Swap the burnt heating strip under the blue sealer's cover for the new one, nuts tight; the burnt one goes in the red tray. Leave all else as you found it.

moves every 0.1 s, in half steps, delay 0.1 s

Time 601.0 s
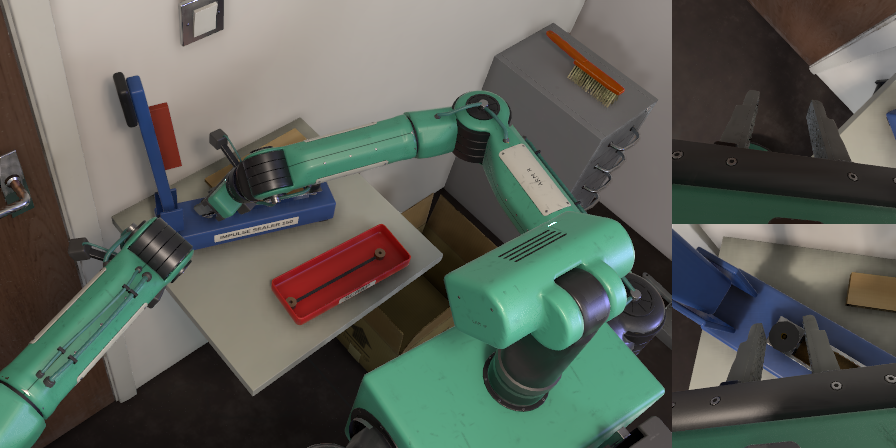C554 R473787464448581529548500588036e591729474 L445767395459591510523500597046e426718307

R538438501504492505506
R563442503505488511500
R583454505506484513507
R592464506504482515500e617492527
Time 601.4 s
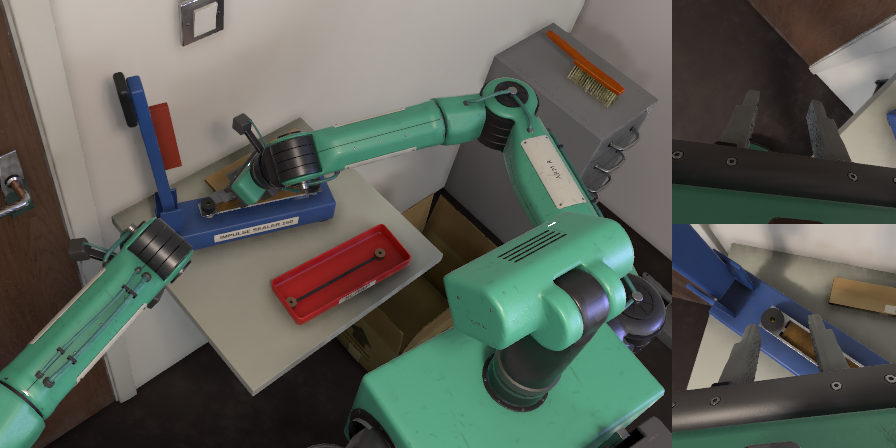C554 R484775465442577527542499591052e601724477 L445767395459591510523500597046e426718307

R592466506504480515505e619494519
R589466504504480515500e618500511
R584468503504482515500e613502503
R565474503504486512500
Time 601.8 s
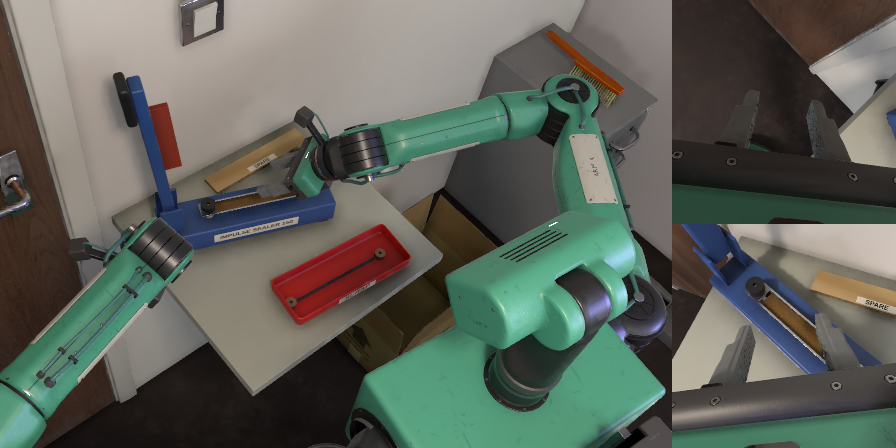C554 R503767466430568521528500596058e628723482 L445766395459591510523500597046e426718306

R544484503502492508500
R522492500501496503500
R508496498500498500503
hold
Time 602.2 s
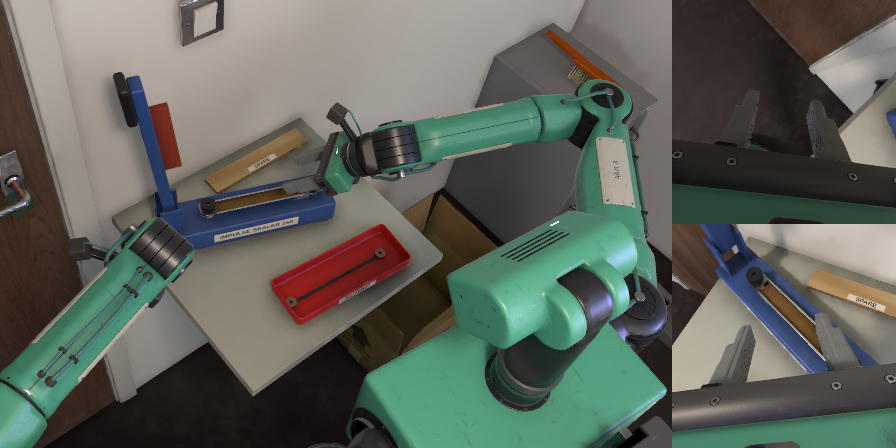C554 R512764466425564518523500597058e642723481 L445766395459591510523500597046e426718306

hold
hold
hold
hold
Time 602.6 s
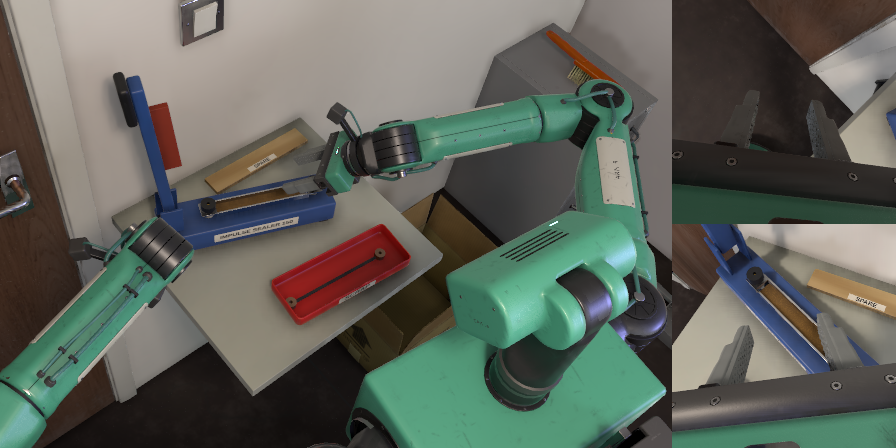C554 R512764466425564518523500597061e642723481 L445766395459591510523500597046e426718306

hold
hold
hold
hold
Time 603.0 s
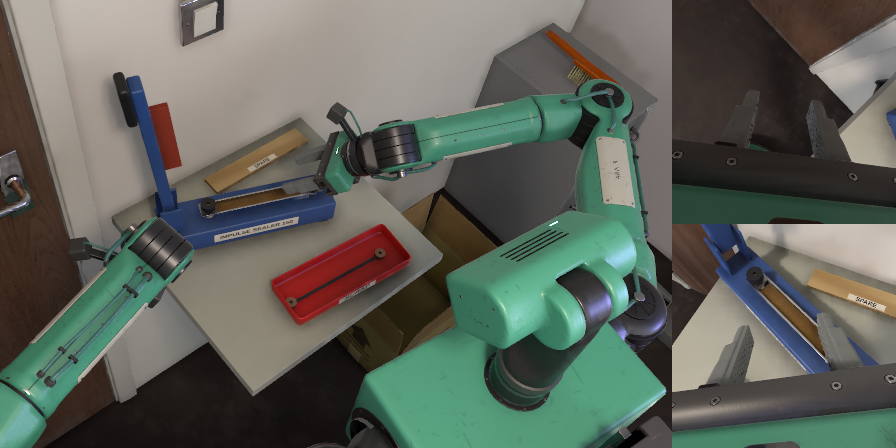C554 R512764466426564518523500597061e642723481 L445766395459591510523500597046e426718306

done
